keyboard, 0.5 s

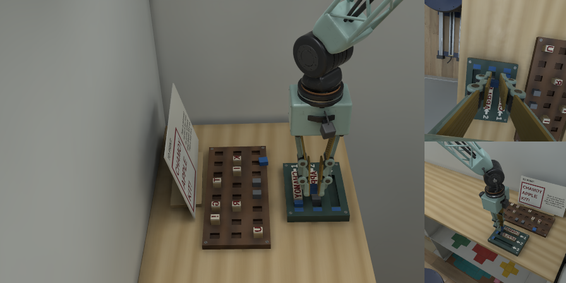R 174 885 999, -1 100 1, -100 -1 4, 19. Base. Camera 1850, -4 60 80, 100 6 0

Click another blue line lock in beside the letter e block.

> d6 f18 s9 x8
